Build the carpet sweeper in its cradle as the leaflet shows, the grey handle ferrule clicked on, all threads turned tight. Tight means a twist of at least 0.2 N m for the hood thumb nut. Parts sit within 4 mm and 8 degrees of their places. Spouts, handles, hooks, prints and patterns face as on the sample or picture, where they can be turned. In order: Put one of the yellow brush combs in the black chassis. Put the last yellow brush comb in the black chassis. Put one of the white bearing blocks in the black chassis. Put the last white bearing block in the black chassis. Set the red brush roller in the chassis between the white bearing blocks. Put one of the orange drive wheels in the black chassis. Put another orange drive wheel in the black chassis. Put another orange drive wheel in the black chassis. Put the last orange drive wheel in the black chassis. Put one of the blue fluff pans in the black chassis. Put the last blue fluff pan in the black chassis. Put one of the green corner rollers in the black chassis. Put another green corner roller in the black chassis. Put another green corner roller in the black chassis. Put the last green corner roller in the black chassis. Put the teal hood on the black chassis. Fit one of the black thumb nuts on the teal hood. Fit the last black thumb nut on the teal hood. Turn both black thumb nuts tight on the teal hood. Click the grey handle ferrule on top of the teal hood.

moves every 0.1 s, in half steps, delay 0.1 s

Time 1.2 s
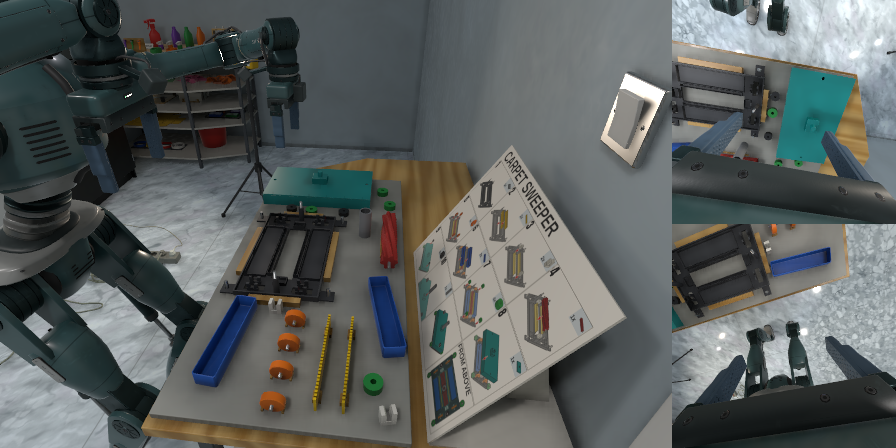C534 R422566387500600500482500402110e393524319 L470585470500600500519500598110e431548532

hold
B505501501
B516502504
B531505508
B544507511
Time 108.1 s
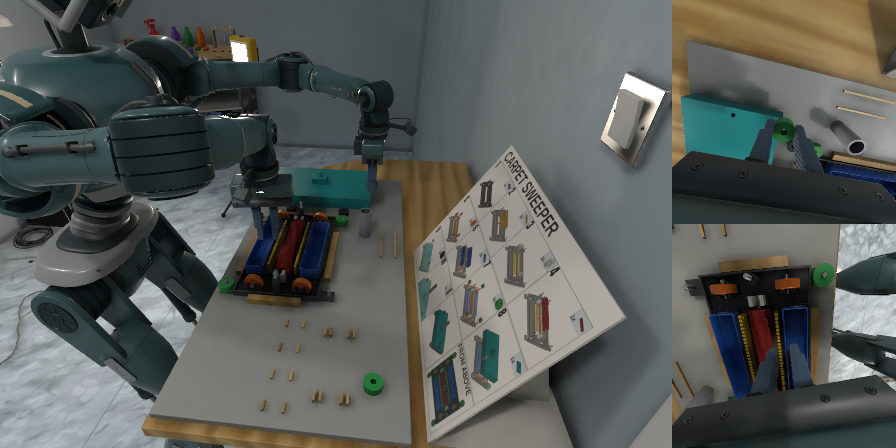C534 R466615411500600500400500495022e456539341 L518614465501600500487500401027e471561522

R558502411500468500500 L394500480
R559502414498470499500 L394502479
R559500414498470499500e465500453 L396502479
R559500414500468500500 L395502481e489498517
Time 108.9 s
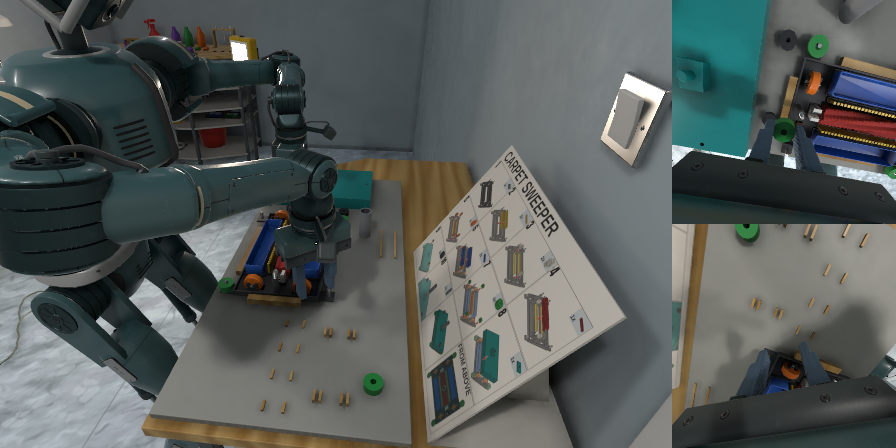C534 R492615371500600501414500450042e441543319 L472614457501600500487501401027e464561532

R559500414499468497500 L408514482
R559500414501468498500 L434532488
R556504415500470500500 L460540492
R552514420498472499500 L483538495
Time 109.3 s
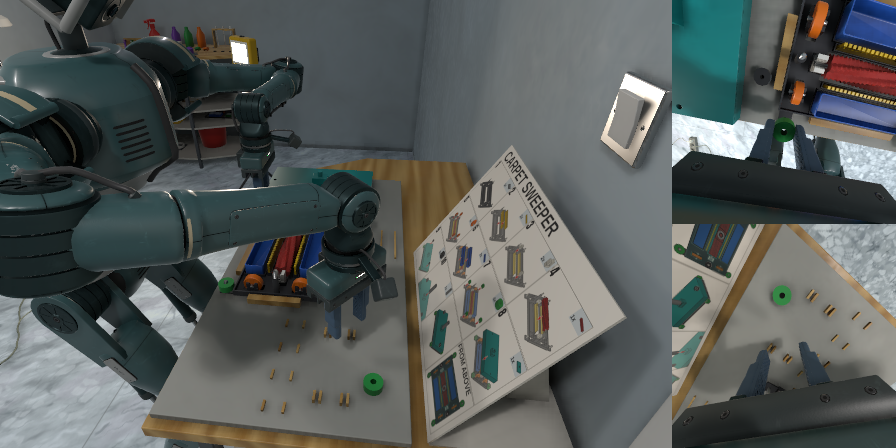C534 R504615352500600501428501431042e439546316 L454619454501600501487501401027e466565529

R543526437498476499500 L496526498
R528540462498484499500 L500512500
R516544483
R505538493
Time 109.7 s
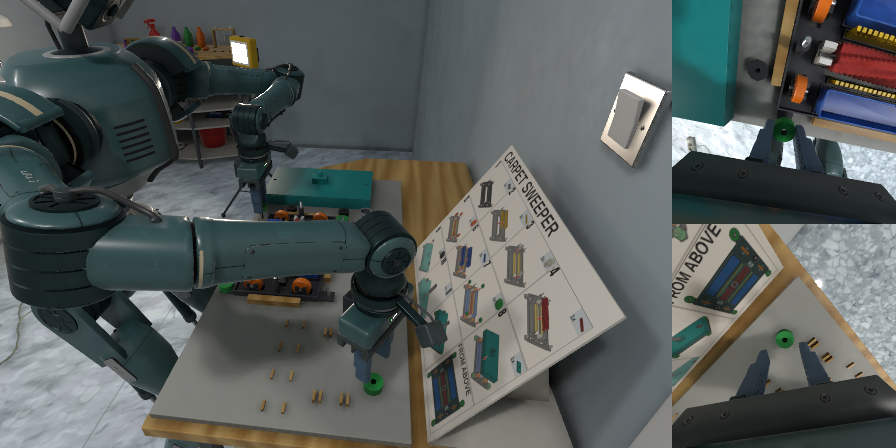C534 R512622340500600501439501421042e441551318 L453624454500600501487501401027e466569528

R501524498501498498500
R499510502
R499502502
hold
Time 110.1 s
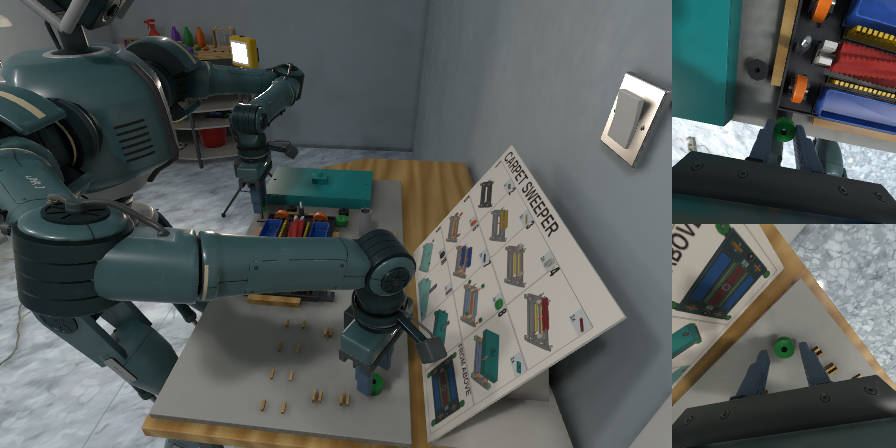C534 R512626339501600501440501420042e442553318 L453623454500600500487501401027e466569528

hold
hold
L500508500
L500516500
L500518500
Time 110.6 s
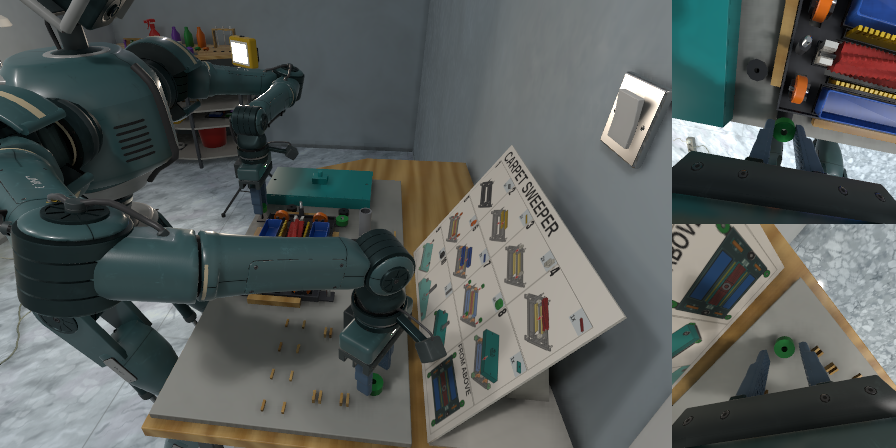C534 R512626339501600501440501420042e441553318 L453625454500600500487500401027e466569528

L500516500500498500500
L500514500e500500500
L500512500500500500500
L502512501
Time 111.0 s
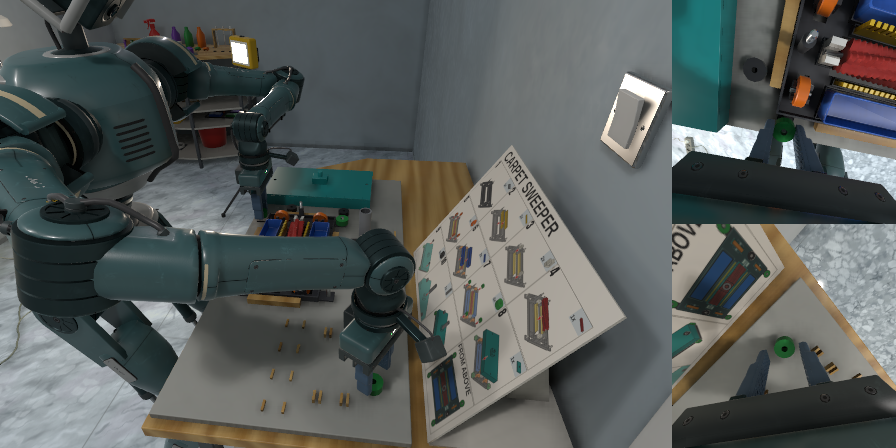C534 R512626339501600501440501420042e441553318 L453628454500600500488500401027e466570528

L499512502
hold
L500502500
hold
hold
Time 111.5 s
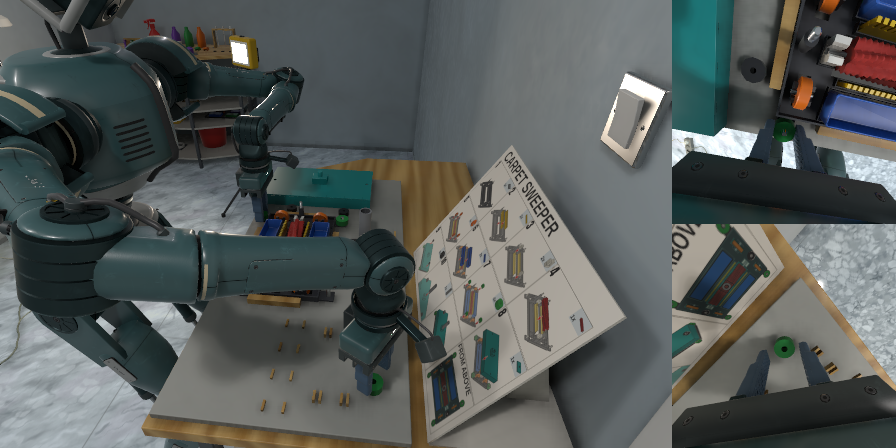C534 R512626339501600501440501420042e441553318 L453630454500600500487500401027e465571528

hold
hold
R501510498499500502500
R501520498
R500522500499502502500
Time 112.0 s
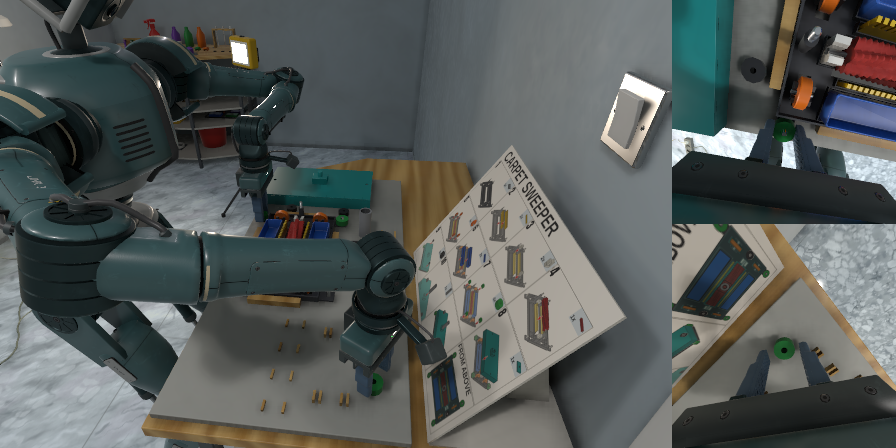C534 R512628339500600501440501420042e442554319 L453630454500600500487500401027e465571528

R500518500
R500512500
hold
hold
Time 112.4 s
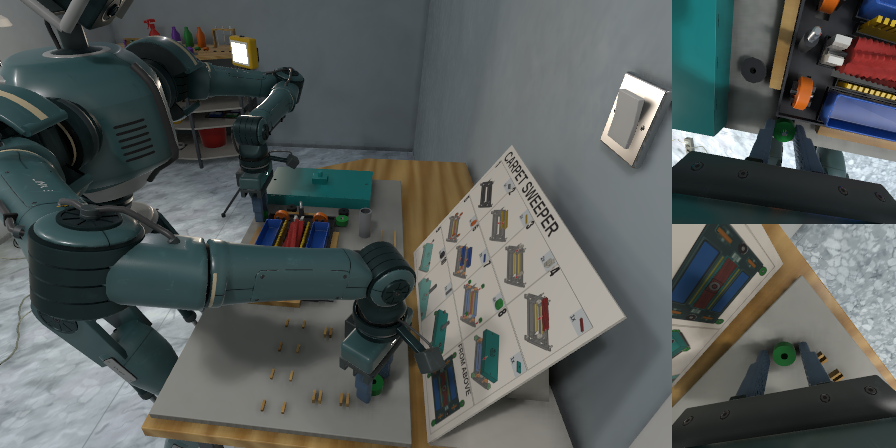C534 R512631339499600501439500421042e443556319 L453630454500600500487500401027e465571528

R500498500500500500460 L500502500500500500515
R500500500500500500460
R500500500500500500460
hold
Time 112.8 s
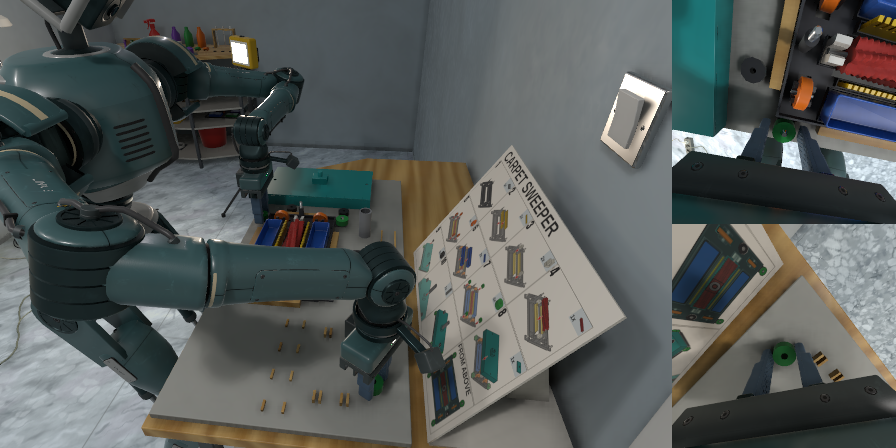C534 R512631339499600501439500421029e443556319 L453630454500600500488500401042e465571528

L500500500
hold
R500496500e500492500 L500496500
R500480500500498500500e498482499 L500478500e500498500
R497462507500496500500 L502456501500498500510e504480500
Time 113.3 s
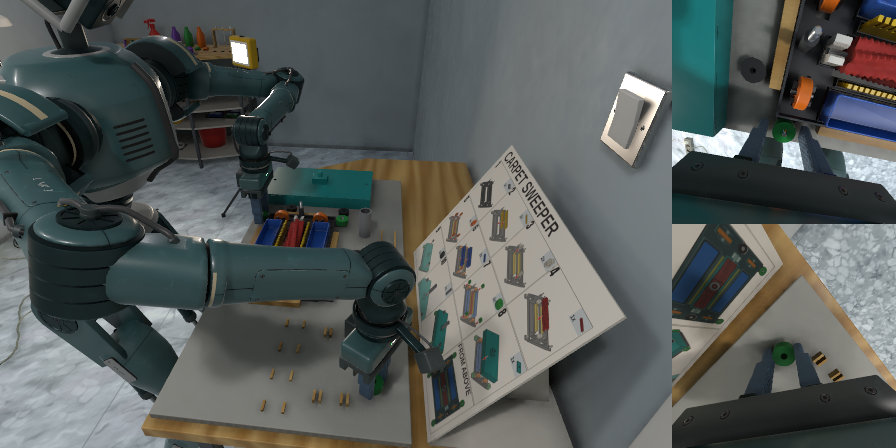C534 R512631339499600501439500421028e443555319 L453630454500600500487500401042e465571528

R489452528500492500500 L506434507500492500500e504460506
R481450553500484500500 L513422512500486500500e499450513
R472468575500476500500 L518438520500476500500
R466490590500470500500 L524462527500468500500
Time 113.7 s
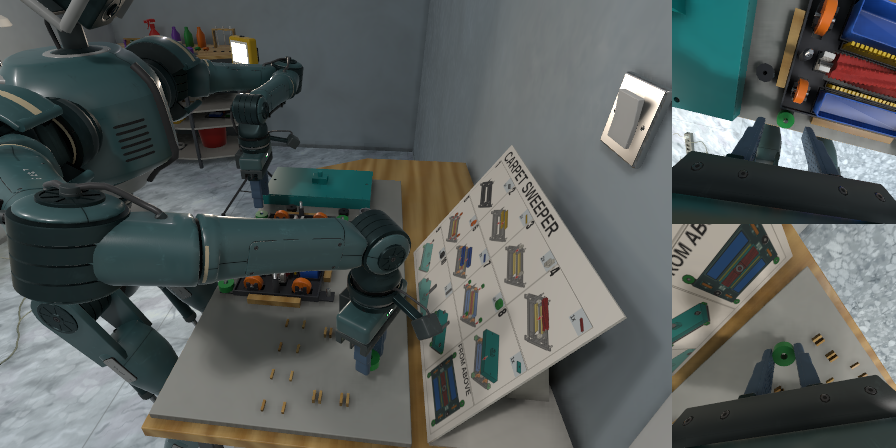C534 R510621345500600500445500417028e442549319 L454616455500600500493500400052e466564530

R463500597500468500500 L527482528500464500500
R465500598500470500500 L529496529500464500500
R465500596502470501500 L530500532500464500500
R465500592502470501500 L530502532500462500500
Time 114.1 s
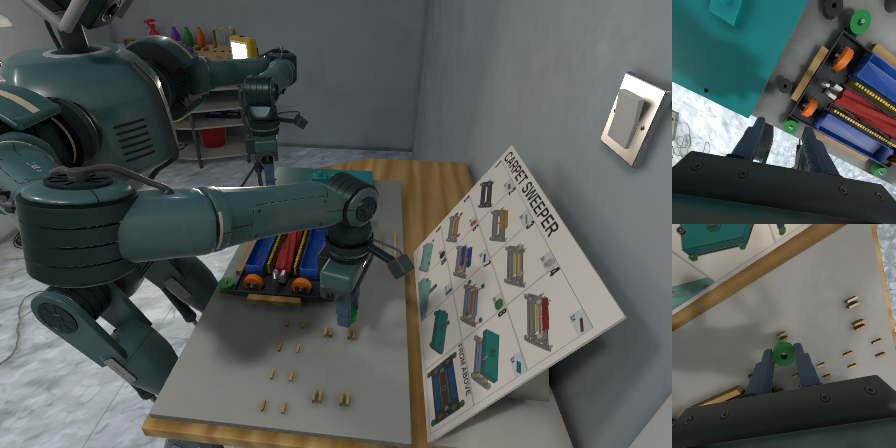C534 R503620366500600500465500406028e444548322 L460611461500600500519500402052e461560537

R470500579500474500500 L529502529500464500500
R477504562500480500500 L529500529500464500500
R485514537502488501500e512496518 L528500531500464500500
R493520517502494501500e507504509 L528500531502464501500
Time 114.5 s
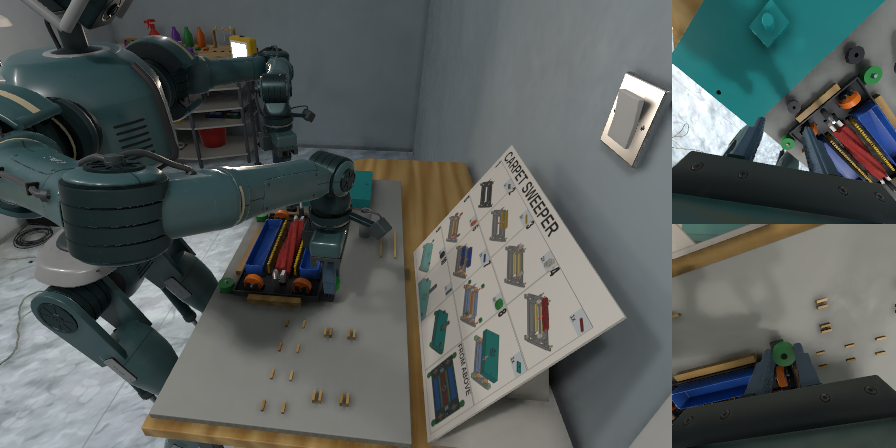C534 R496620384500600500485500401028e449548327 L467611468500600500546500411052e455560542

R498512506 L527500528502464501500
L529500529500462500500
L528500531501462498500
L528500531501464498500
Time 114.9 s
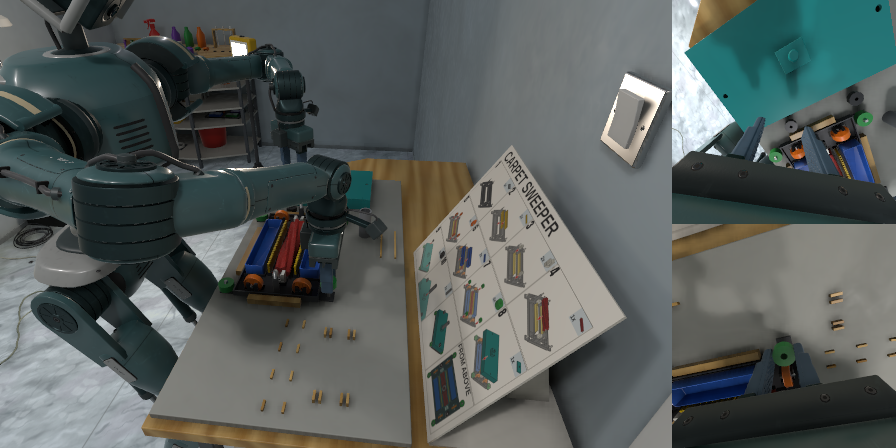C534 R495623386500600500487500401028e450548329 L473611474500600500569500428052e451560546

L528500531500464500500
L528500531500464500500
L527500528500464500500
L529500529500464500500
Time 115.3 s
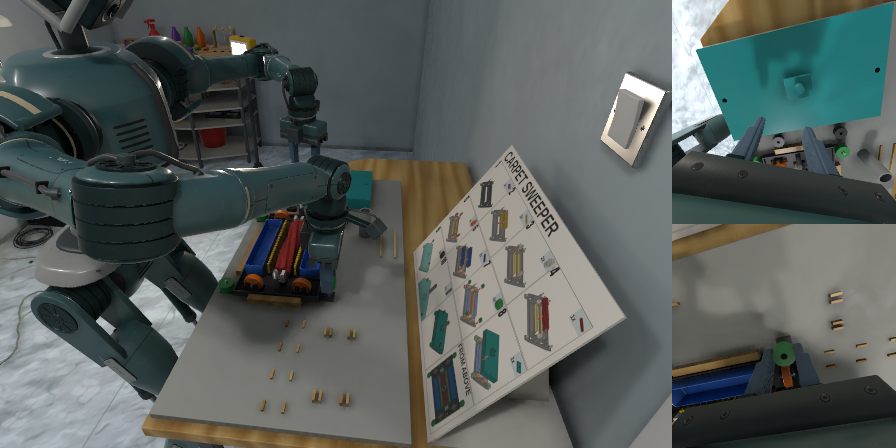C534 R495623386500600500487500401028e450548329 L480611481500600500587500450052e448560549

L528502531500464500500
L525502529501466498500e491490505
L521500524501472498500e495494502
L517502518500478500500e497496501
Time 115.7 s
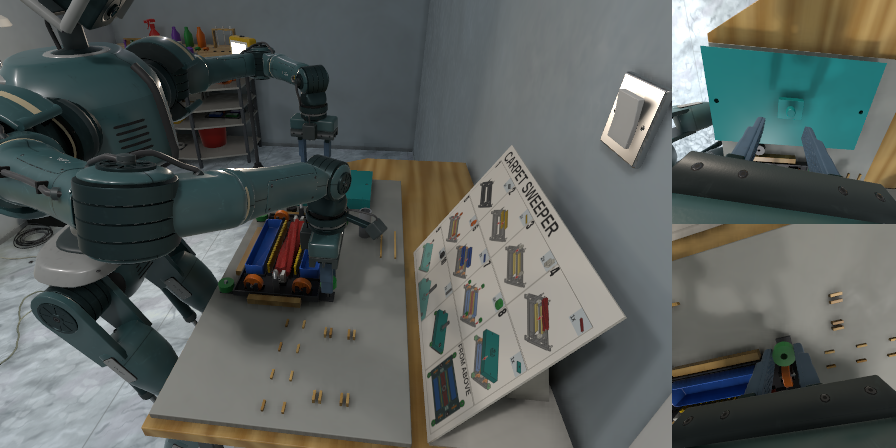C534 R495623386500600500487500401028e450548329 L486611488500600500597500476052e445559551

L511512511500486500500e497504501
L505518504500494500500e497508503
L501514503e501506498
R500500500 L500506500
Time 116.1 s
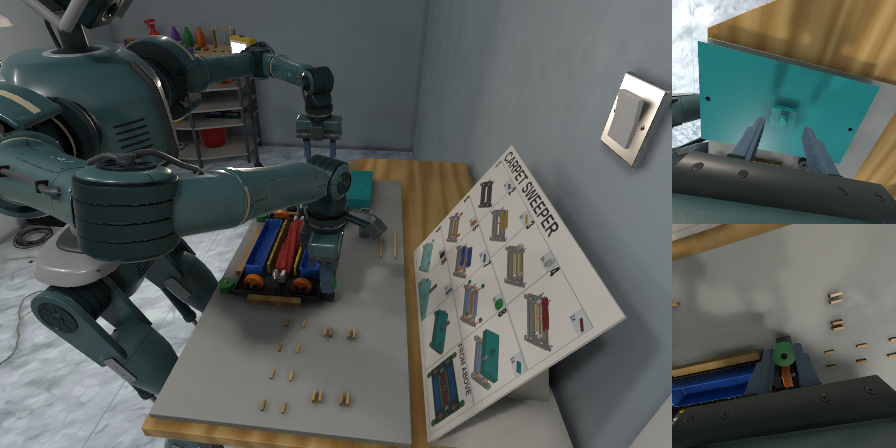C534 R495623386500600500487500401028e450548329 L488613490500600500599500487052e444559551

hold
hold
hold
R500510500
R498518499
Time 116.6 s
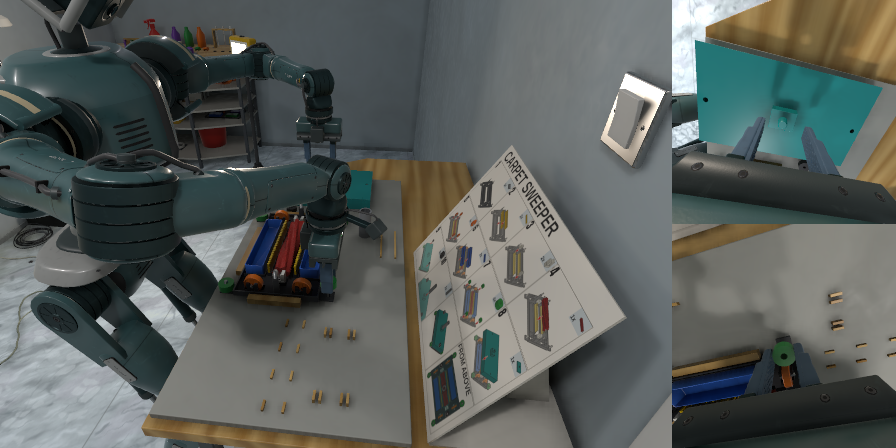C534 R495623386500600500487500401028e450548329 L489614490500600500599500487052e444560551

R498518499
R500514500
R500512500
R500514500
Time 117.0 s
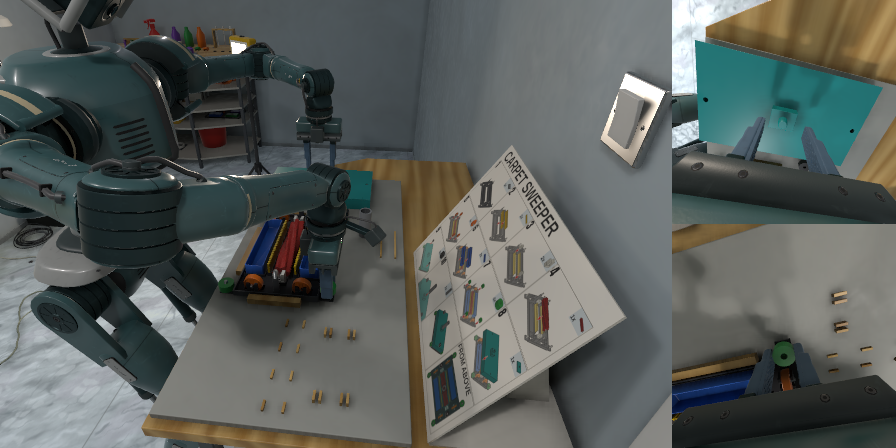C534 R495627386500600500487500401028e450550329 L488614490500600500599500487052e444560551

R500514500
R500512500
hold
hold
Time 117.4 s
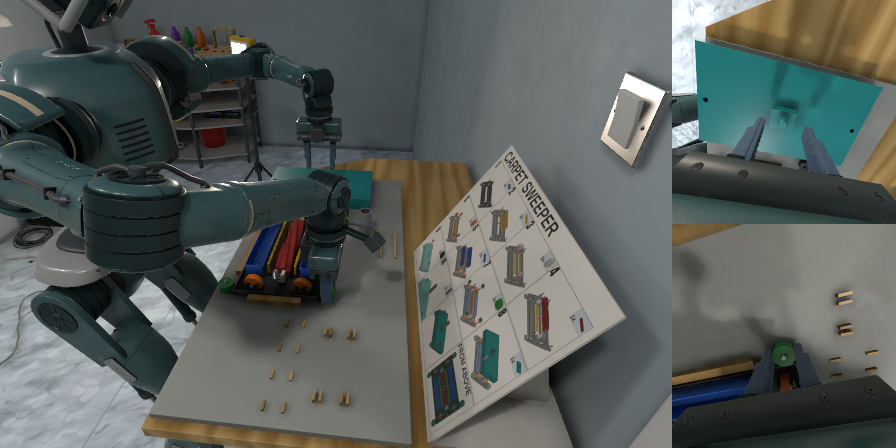C534 R495629386500600500487500401028e451551329 L488614490500600500599500487052e445560551

L498512499
L496524498
L497530501
L500532500
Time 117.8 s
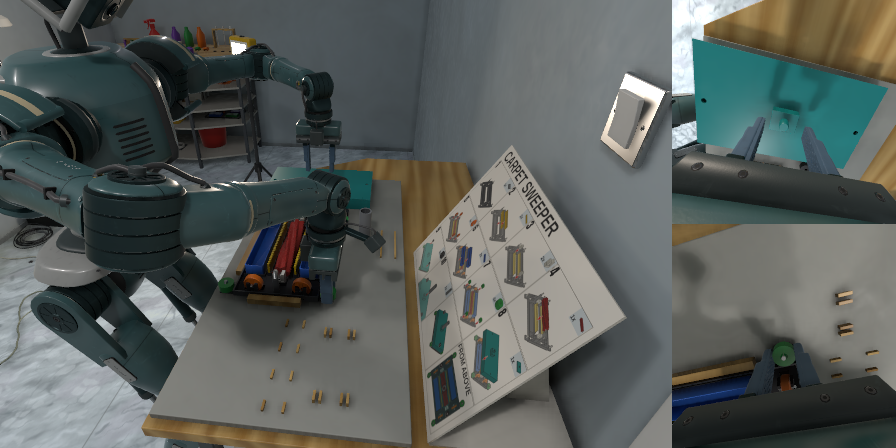C534 R495629386500600500487500401027e451551329 L488617490500600500599500487052e444561551

L500530500
L500524500
L500514500
hold
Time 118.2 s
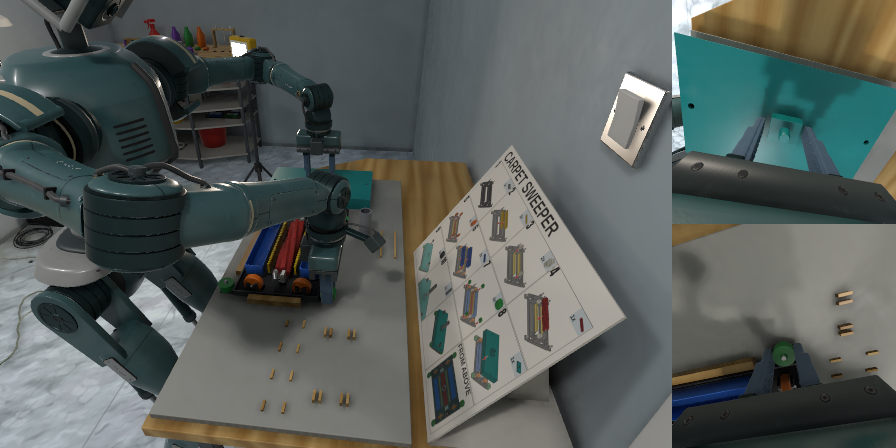C534 R495629386500600500487500401027e451551329 L488623490500600500599500487052e444563551

hold
R500502500502498501514 L500500500500500500460
L500500500500500500460
R500502500500500500500 L500500500500500500460
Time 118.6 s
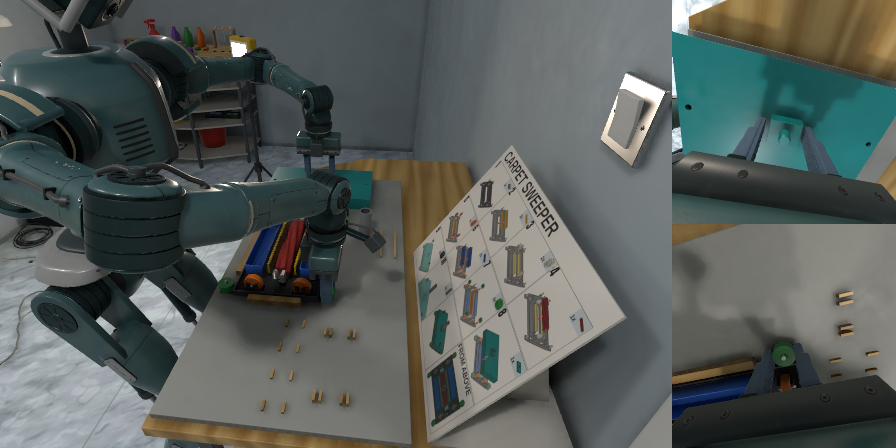C534 R495629386499600501488501401032e451551329 L488624490500600500599500487046e444563551

L500500500500500500460
hold
hold
R502496501 L500496500
R502480501 L500476500
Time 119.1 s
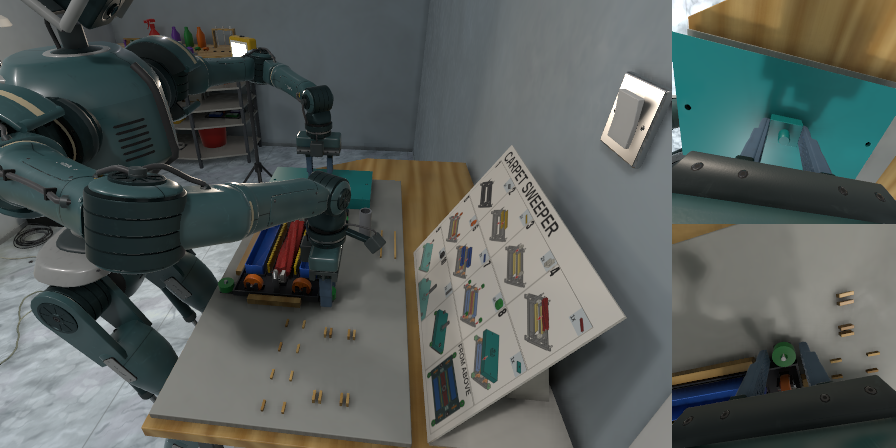C534 R495630386500600501488501401041e451551329 L488624490500600500599500487040e444563551

R500458500500500500496 L502452496500502500500
R496432494500504500500 L498428488500508500500
R491416485500508500500 L496414477500514500500
R480418468500516500500 L494430461500524500500e529476482
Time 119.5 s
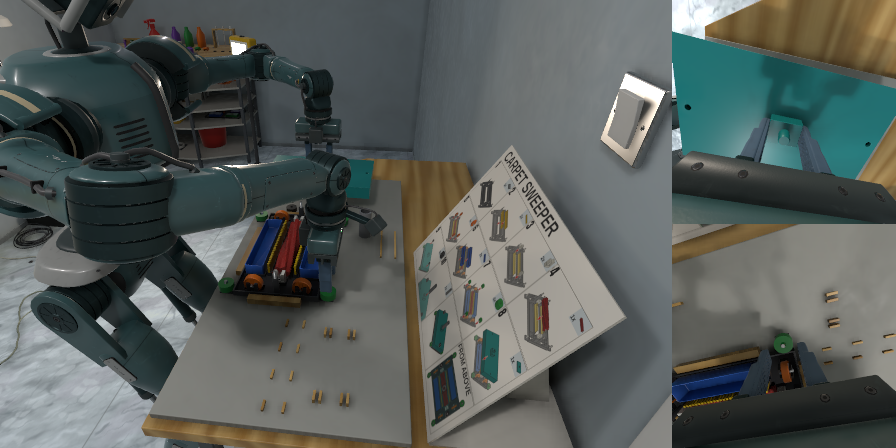C534 R495618385500600501486501401037e449547328 L488612488500600500599500483040e445560551

R468434450500524500500e455464456 L491458449500532500500e537482474
R460462438499530502500e448476448 L489480442500536500500
R454486432499534502500e444492447 L490494440500536500500
R455498430500536500500 L490500440500536500500
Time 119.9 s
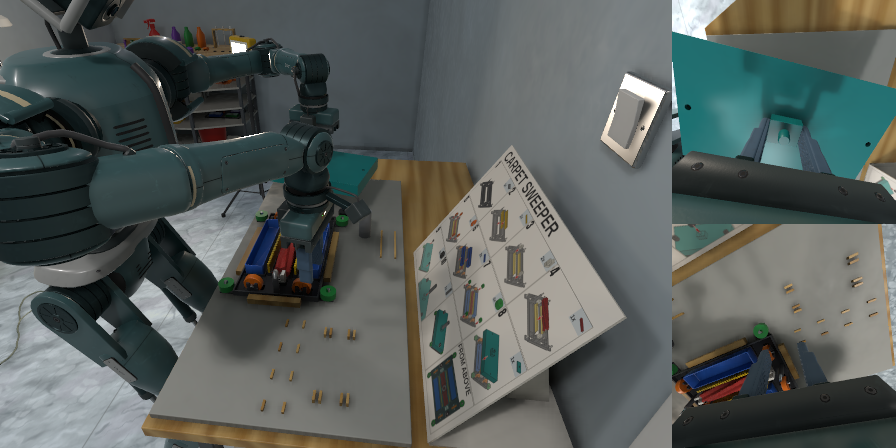C534 R487606374500600501467500406037e440540319 L485604477500600500591500459040e452557546

R456500433500534500500 L489500442498538499500
R458500438499532502500 L487498441498538499500
R464500444497528501500 L487498441500538500500
R475502460497520501500 L489500442500536500500
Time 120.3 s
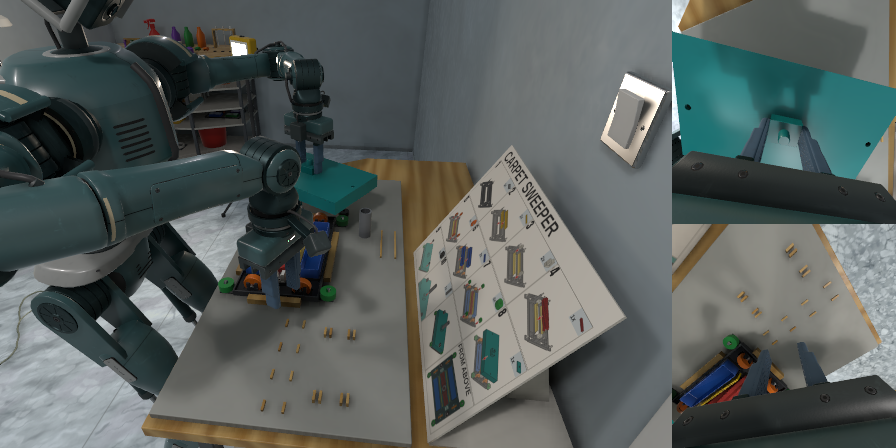C534 R478606359500600500444500417037e426541307 L483604464500600500576500435040e461557537

R485502474500514500500 L490500440500536500500
R490500487 L490500440498538499500
L489498442498538499500
L489498442500536500500
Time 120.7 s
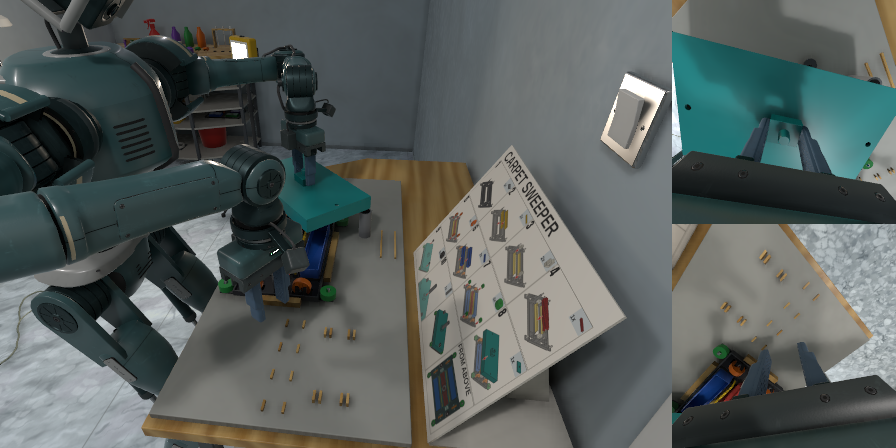C534 R474606354500600500437500422037e419543304 L480604451500600500553500416040e468558526

L489498442500536500500
L489498442498538499500
L489498442498538499500
L487500441500536500500
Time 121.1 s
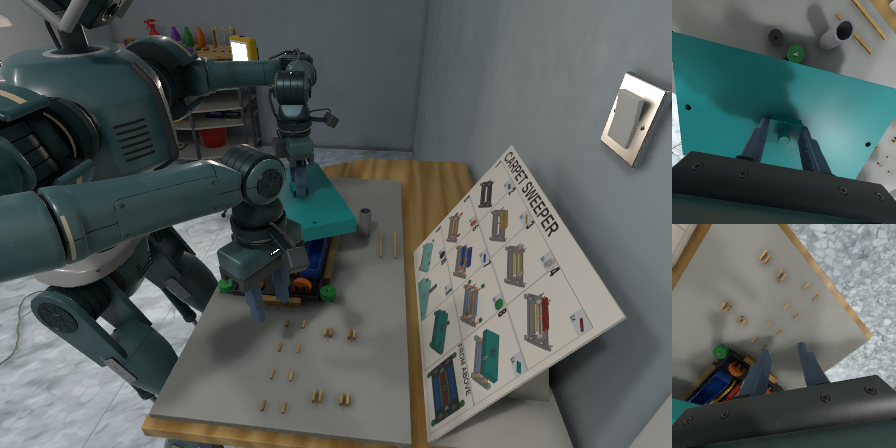C534 R474606354500600500437500422037e419543304 L478604438500600500527500404040e474558515

L487500441500536500500
L488500443500536500500
L491502449500534500500
L493518458498526499500
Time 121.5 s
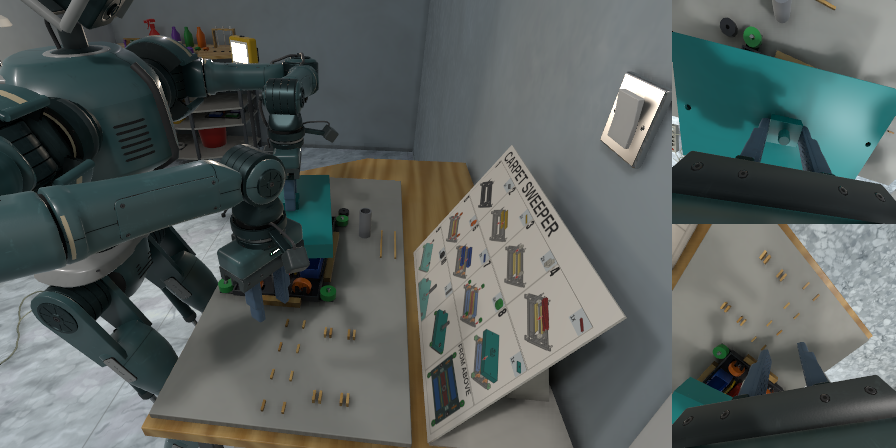C534 R474606354500600500437500422037e419543304 L475604425500600501499501400040e478558501

L494534472498518499500
L497538486
L500532496500502500500
L498518499
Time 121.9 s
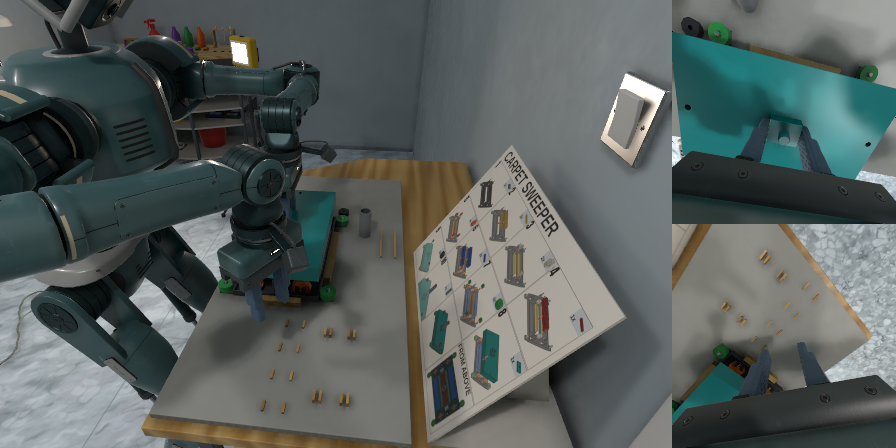C534 R474606354500600500437500422037e419543304 L474611420500600500488500401040e478561495

hold
hold
hold
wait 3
L500508500501502498500
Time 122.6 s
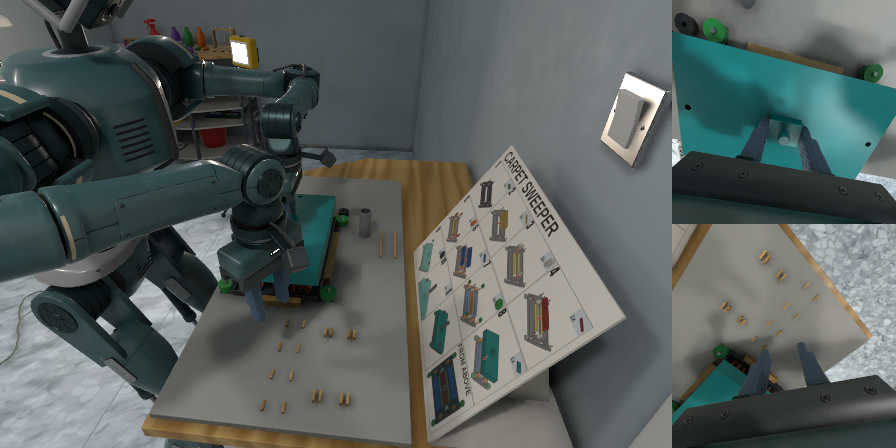C534 R474606354500600500437500422037e419543304 L474613420500600500488500401040e478562495

L500516500
L498518499
L500514500
L500512500
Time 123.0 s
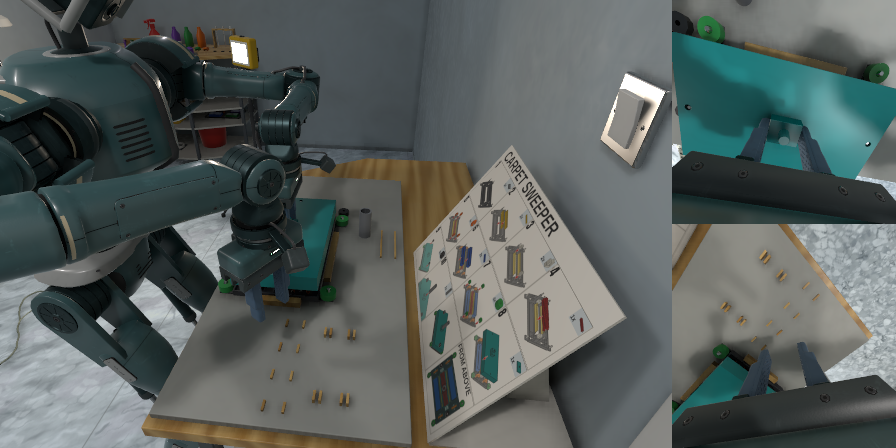C534 R474606354500600500437500422037e419543304 L474616420501600500487500401040e478564495

L500512500
L500512500
L500512500
hold
